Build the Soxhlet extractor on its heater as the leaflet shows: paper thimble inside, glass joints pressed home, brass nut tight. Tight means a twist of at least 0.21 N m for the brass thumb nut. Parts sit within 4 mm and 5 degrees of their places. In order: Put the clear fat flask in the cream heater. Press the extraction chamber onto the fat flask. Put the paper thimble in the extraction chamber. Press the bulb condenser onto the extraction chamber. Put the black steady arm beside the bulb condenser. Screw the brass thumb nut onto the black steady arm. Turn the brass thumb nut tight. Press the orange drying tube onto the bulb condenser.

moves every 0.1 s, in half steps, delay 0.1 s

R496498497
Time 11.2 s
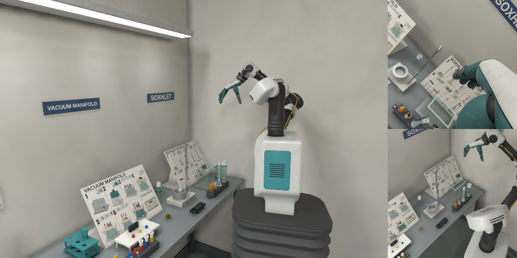C511 R554533635500600500404500527096t515488623i521606624m504606625r487607622l472604602e633534601

hold
Ri501500500r500489501l500498501
Ri502500500m501500500r500458494l502476507
R496496497i502500500m502500500r502437467l506446496
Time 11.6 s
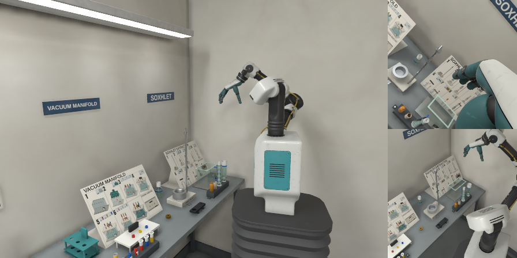C511 R554533635499600500404499527096t515488623i522605624m504606625r487598622l472602604e633534602

Rm502500500r503451448l507440468
Rl505463455
Rl501490466
Rl500500486
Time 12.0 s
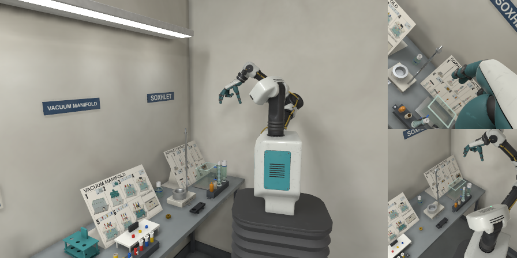C511 R554533635499600500404499527096t515488623i523606624m506606625r490540571l479538566e633534601

Rr500500498l500502495
R496492497r500501496l500501497
R498478498e499486506
R498460498r500500498e501468506
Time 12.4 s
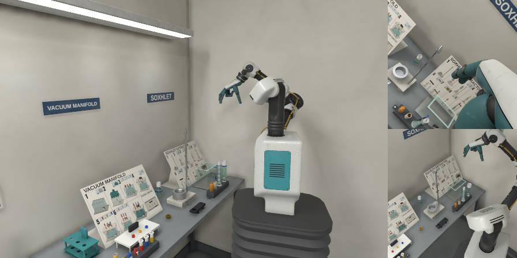C511 R554532635499600500404499527096t515488623i523606624m506606625r490540568l478539560e633533601

R498442498r500500499e502448502
R496438497e498440498
R496442497e498444500
R494446499e499452504
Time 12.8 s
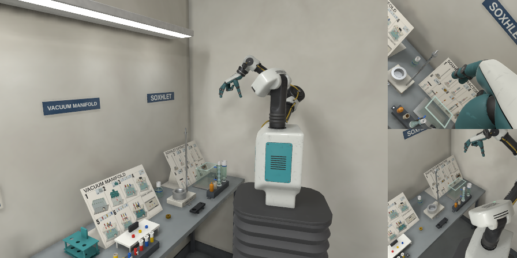C511 R554521635499600500404499527096t515488623i523606624m506606625r490540566l478539560e633520599

R494452499e499458508
R494456499e498462510
R494466497e500480520
hold
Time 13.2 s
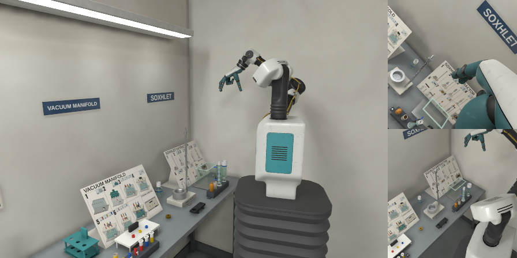C511 R554514635499600500404500527096t515488623i523606624m506606625r490540566l478539560e633514599

hold
hold
hold
hold
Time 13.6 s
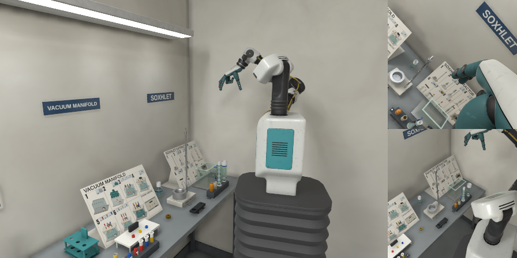C511 R554513635499600500404499527096t515488623i523606624m506606625r490540566l478539560e634513602

hold
B504502507
R496496499 B514506523
B525511541
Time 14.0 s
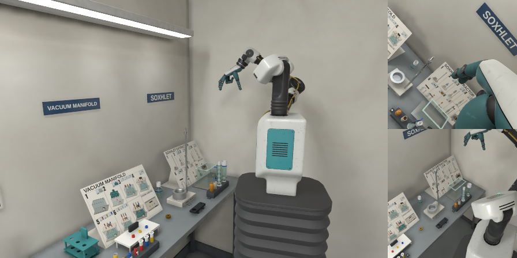C511 R550512634499600500403499524096t515488623i523606624m506606625r490540566l478539560e629512602

B532514552
B532514552
B526511542
B514506522
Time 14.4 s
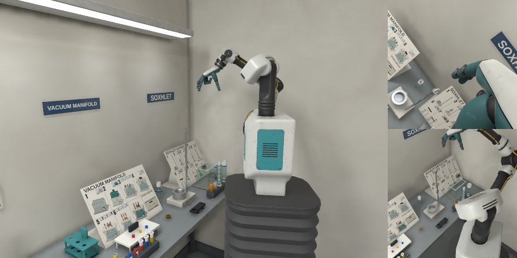C511 R516513627500600500401500512096t515488623i523606624m506606625r490540566l478539560e606511604

hold
hold
hold
hold
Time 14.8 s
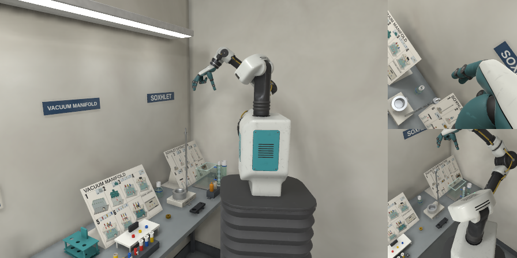C511 R516512625499600500400499510096t515488623i523606624m506606625r490540566l478539560e599514606

hold
hold
hold
hold
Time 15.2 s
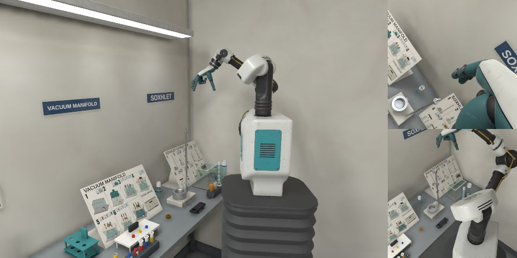C511 R513513625500600500400500510096t515488623i523606624m506606625r490540566l478539560e599512605

hold
hold
hold
R494498497
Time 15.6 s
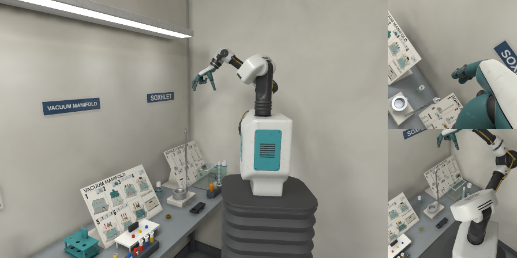C511 R515512625499600500400499510096t515488623i523606624m506606625r490540566l478539560e599512606

R484502499500504498500
R471514505501510496500
R453528514499520496500
R435546523499528494500
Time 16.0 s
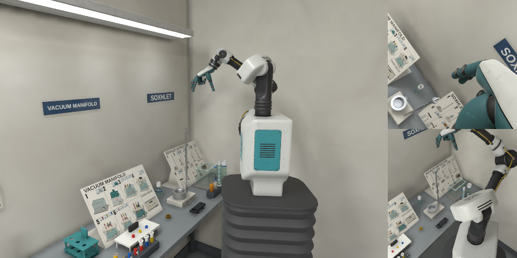C511 R512514626501600500401501514096t515488623i523606624m506606625r490540566l478539560e598512606

R418560528501534494500
R403576530503538496500
R394588526502542498500
R391600521504542503500
